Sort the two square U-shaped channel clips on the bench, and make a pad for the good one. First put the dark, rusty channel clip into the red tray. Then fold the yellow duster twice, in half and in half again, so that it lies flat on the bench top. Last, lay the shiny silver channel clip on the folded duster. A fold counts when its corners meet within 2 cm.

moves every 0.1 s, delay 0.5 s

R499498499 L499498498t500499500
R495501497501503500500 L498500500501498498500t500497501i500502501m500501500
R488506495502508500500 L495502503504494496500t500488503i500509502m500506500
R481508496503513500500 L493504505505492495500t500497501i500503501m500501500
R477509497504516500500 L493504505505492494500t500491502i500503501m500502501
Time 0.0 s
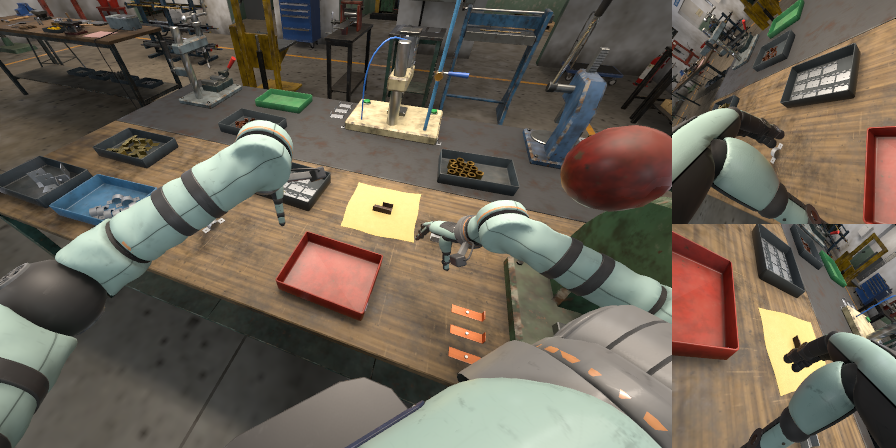C548 R556629346500600500458500591081t513490603i518589604m503590605e619587273 L467596351500600500542500409081t513510603i518411604m503411605e419571284

R476507501505517500500t500503501i500498501m500499500 L493504505505492494500t500501499i500501499m500503500
R477504507505517500500t500507502i500495501m500497500 L494504505506492494500t500496501i500504501m500503500
R479499516505516501500t500501500i500499500m500499500 L494504505506492494500t500488501i500509501m500505500
R483493527505515501500t500511503i500493502m500495501 L494504505505492495500t500499499i500502499m500503500
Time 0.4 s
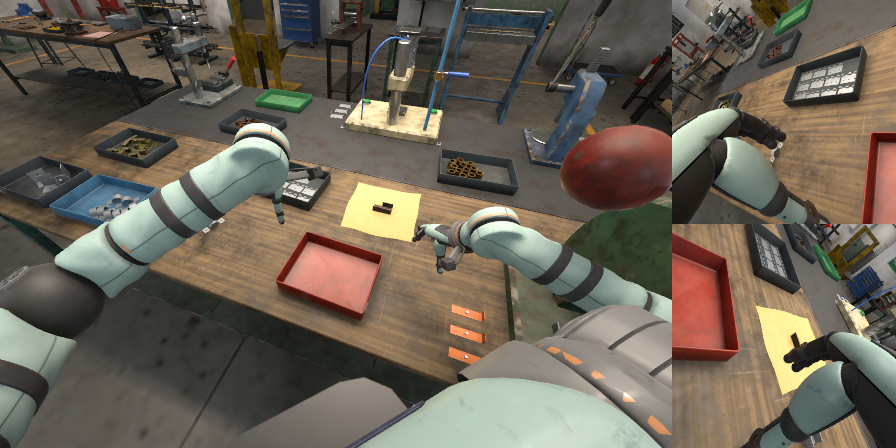C548 R551631345500600502468498595081t513490603i518589604m503590605e615594274 L465597353505600504549501413075t513503605i518417606m504414605e418573284

R490487535503513500500t500501500i500498500m500497500 L494504505505492495500t500503498m500504500
R496482541502510500500t500504501i500496501m500499500 L494505505505492494500t500505498i500499499m500504500
R499478544502507500500t500511501i500493501m500498500 L494504505505492494500t500500499i500503500m500505500
R500477544502506500500t500501499i500498499m500496500 L494504504506492494500t500498500i500503500m500501500
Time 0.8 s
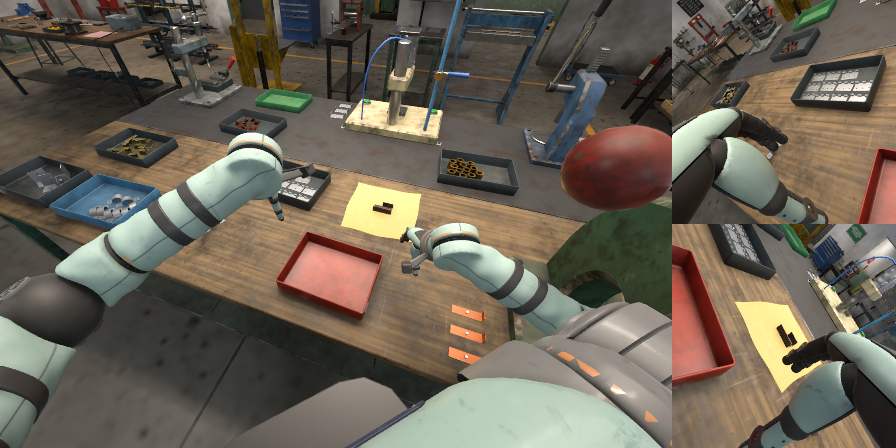C548 R542634350501600509494491599080t513494605i518585605m503588605e601609279 L463600356513598514559503420067t513498606i518421607m504417606e417576282

R501477544503505500500 L494504504506492494500t500487500i500509500m500503499
R501477543503505500500t500496499i500500499m500496500 L493504504505492495500t500498500i500501500m500503500
R502477544502506500500t500501500i500497500m500496500e485482534 L494504505505492495500t500497500i500503500m500505500
R502477544502506500500t500503500i500496500m500495500 L494504505505492494500t500499500m500501500
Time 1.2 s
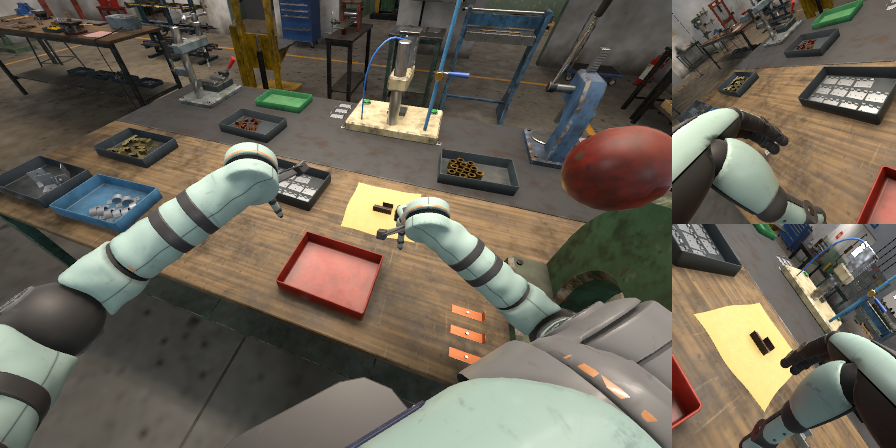C548 R539627367502599512510487599069t513501606i518580606m503585606e589612293 L461602359519596522569503428064t513499605i518423606m504422606e416579281

R501478542503505500500i500496500m500496500 L494504505505492494500t500489500i500508500m500502500
R501480538503504500500m500496500 L494504504506492494500t500499500i500502500m500503500
R501485525502503500500t500502500 L496503502504494496500t500499500i500502500m500505500
R501492509i500498500m500499500 L498500500502497498500t500495499i500504499m500502500
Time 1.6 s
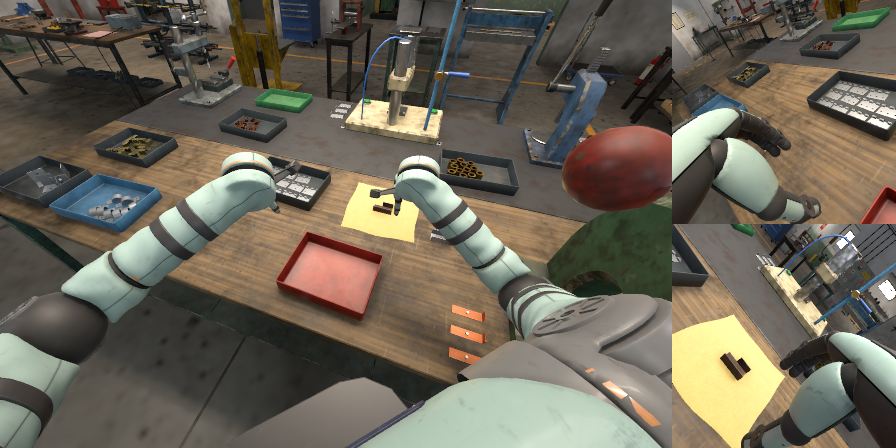C548 R540618387503599514518485597066t513500605i518578605m504580606e581607308 L458605362523592533578503437054t513493605i518427606m504426605e416582279

Rt500510500i500492500m500497499 Lt501483497i500511498m500504499
Rt500500499i500500499m500499500 Lt500502500i500499500m500502500
Rt500503500i500498500m500498500
Rt500497500i500504500m500501500
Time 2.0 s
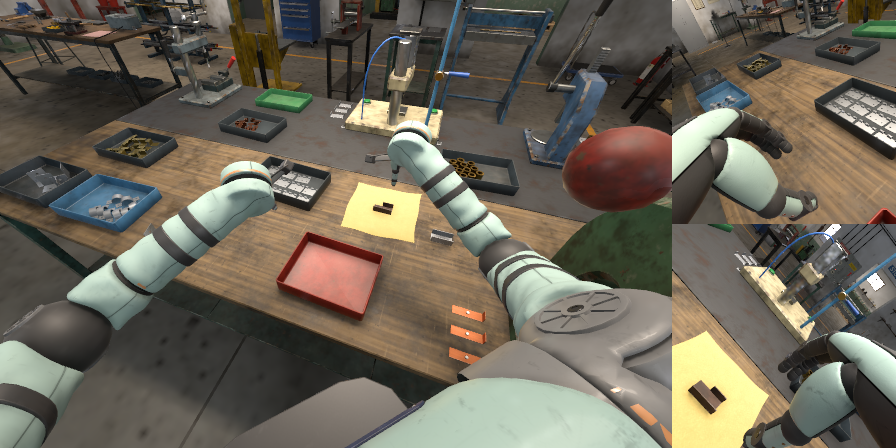C548 R540611403504599516525483595059t513503605i518574605m504575606e575599318 L456607364526587542584500446046t513489605i518432606m504429605e417584278

R499498499
R498497498 L498497498
hold
R500497498
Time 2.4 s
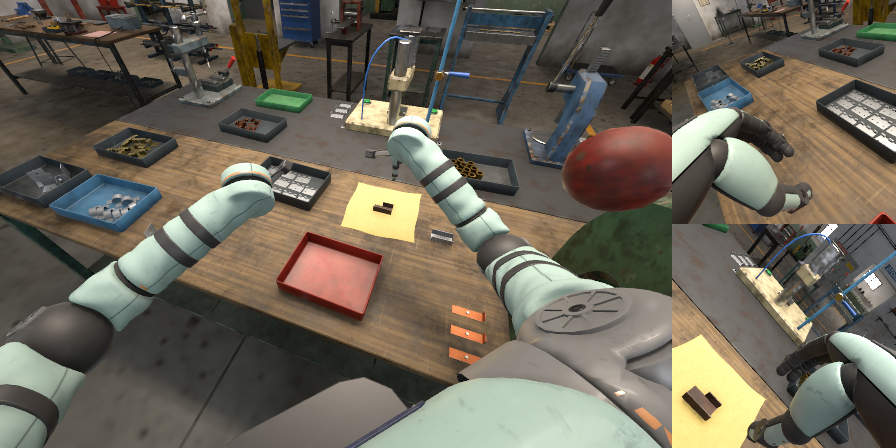C548 R540610404504598517525482595053t513507605i518571605m504573605e574599319 L456607365527586543585500447040t513485604i518434605m504432605e416585278

hold
hold
L500499498
R499502498e495506501 L500502498e499501501
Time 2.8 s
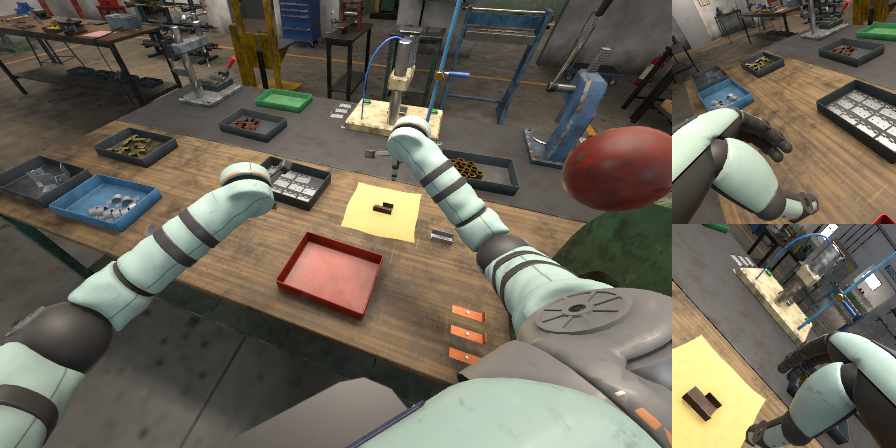C548 R540610404504598517525482595056t513505605i518573605m504574605e574599319 L456606365527586543585500447045t513489605i518432605m504432605e416585278

R499507498e491515500 L499507498e499507502
R499514499e489523500 L499514498e500515502
R499518499500500499500e488528500 L499519499e500520502
R499523499e488531499 L499523499e500524502
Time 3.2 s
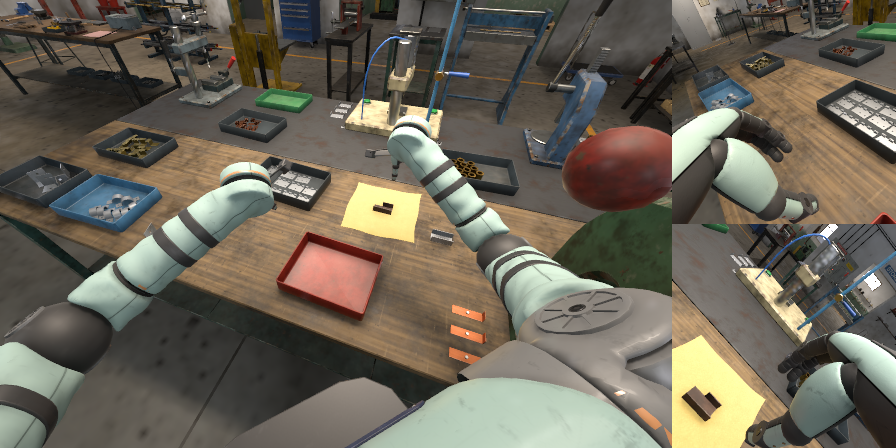C548 R540610404504598517525482595056t513505605i518573605m504574605e574599319 L456607365527586543585500447045t513489605i518432605m504432605e416585278

R499523499e490530499 L499523499e500525502
R500521498e491528499 L499521499500500500500e500524502
R500518498e492526500 L500518498e500522503
R500516498e492524502 L500517498e499521503
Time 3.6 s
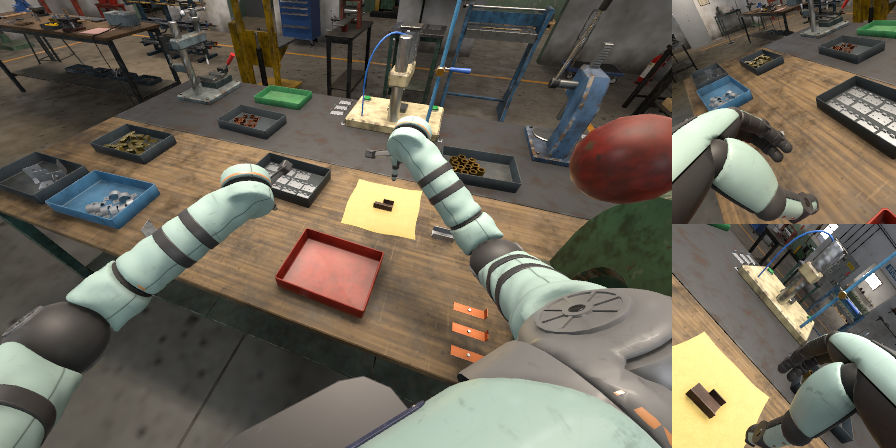C548 R540611403504598517525483595056t513505605i518573605m504574605e571602317 L456607364527587542585500447045t513489605i518432605m504432605e416585277

R499518498e492525501 L499518498e499522503
R499517499e492524502 L499517498e499522503
R499517499e492524502 L499518499e499522504
R499518499e492525502 L499519499e499522504
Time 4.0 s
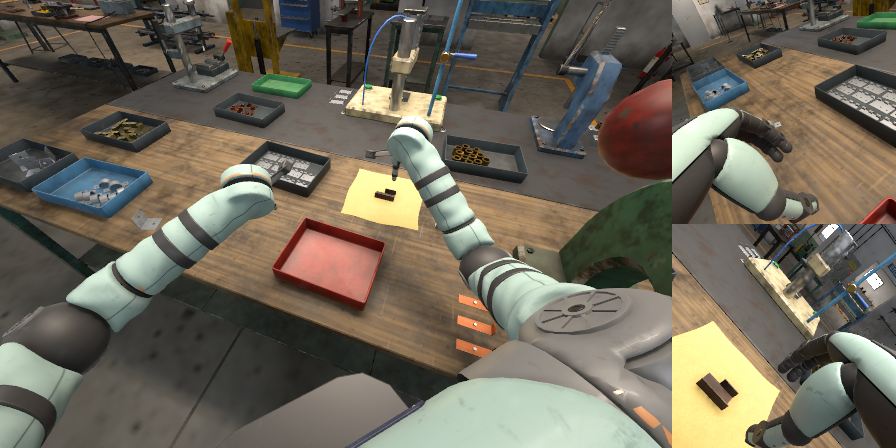C549 R541612401505598517525483595056t513505605i518573605m504574605e568606314 L457608362527587542585500447045t513489605i518432605m504432605e417586276

R500519498e491526502 L500519499e499523504
R500518498e490526502 L500517498e499523504
R500517499e490525502 L500518498e499524504
R499518498e489525502 L499518498e499524504
